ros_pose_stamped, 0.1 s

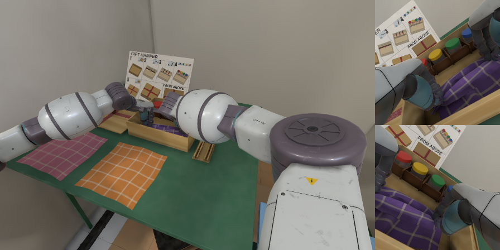R 953 18 831, 6 -2 -100, 99 -9 7, 0, tips 20 58 150, 30 69 154, 6 65 152. L 955 201 831, 6 -1 -100, -99 9 -6, 0, tips 20 -49 154, 30 -64 155, 6 -62 155. Base. Camera 312 -190 1376, 77 22 -60, 29 -96 1
right_pose: {position: {x: 0.9525, y: 0.0182, z: 0.8311}, orientation: {x: 0.738, y: 0.674, z: 0.019, w: 0.027}}
right_gripper: {position: 0.0000}
right_thumb: {thumb_x: 0.0205, thumb_y: 0.0579, thumb_z: 0.1497}
right_index: {index_x: 0.0304, index_y: 0.0693, index_z: 0.1543}
right_middle: {middle_x: 0.0059, middle_y: 0.0648, middle_z: 0.1519}
left_pose: {position: {x: 0.9555, y: 0.2015, z: 0.8312}, orientation: {x: -0.674, y: 0.738, z: -0.024, w: 0.021}}
left_gripper: {position: 0.0000}
left_thumb: {thumb_x: 0.0199, thumb_y: -0.0486, thumb_z: 0.1539}
left_index: {index_x: 0.0297, index_y: -0.0644, index_z: 0.1553}
left_middle: {middle_x: 0.0055, middle_y: -0.0618, middle_z: 0.1554}
base: {forward: 0.0000, left: 0.0000, turn_left: 0.000}

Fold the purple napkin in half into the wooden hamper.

right_pose: {position: {x: 0.9527, y: 0.0181, z: 0.8309}, orientation: {x: 0.738, y: 0.674, z: 0.018, w: 0.026}}
right_thumb: {thumb_x: 0.0246, thumb_y: 0.0729, thumb_z: 0.1433}
right_index: {index_x: 0.0292, index_y: 0.0524, index_z: 0.1472}
right_middle: {middle_x: 0.0063, middle_y: 0.0616, middle_z: 0.1502}
left_pose: {position: {x: 0.9556, y: 0.2015, z: 0.8310}, orientation: {x: -0.674, y: 0.738, z: -0.021, w: 0.019}}
left_thumb: {thumb_x: 0.0244, thumb_y: -0.0792, thumb_z: 0.1410}
left_index: {index_x: 0.0285, index_y: -0.0452, index_z: 0.1472}
left_middle: {middle_x: 0.0067, middle_y: -0.0515, middle_z: 0.1499}
base: {forward: 0.0001, left: 0.0001, turn_left: 0.000}
